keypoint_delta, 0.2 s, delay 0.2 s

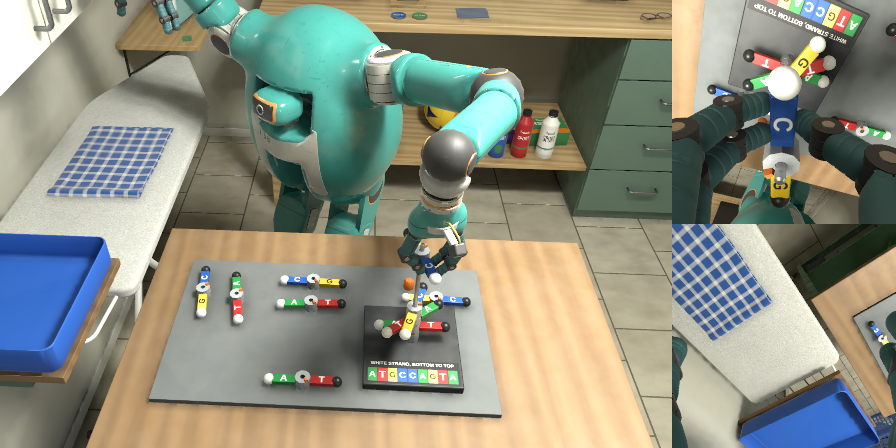R -390 491 1256, 0 100 0, 83 0 -56, 126, tips 0 -75 146, 12 74 147, -12 74 147. L 155 698 736, 0 99 13, -97 3 -24, 12, tips 0 14 145, 12 -15 146, -12 -15 147. Base. Camera 949, 0 64 77, 100 0 0

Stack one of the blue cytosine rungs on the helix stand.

R500500500 L500569499511498506488499500t500485494i500511496m500512495
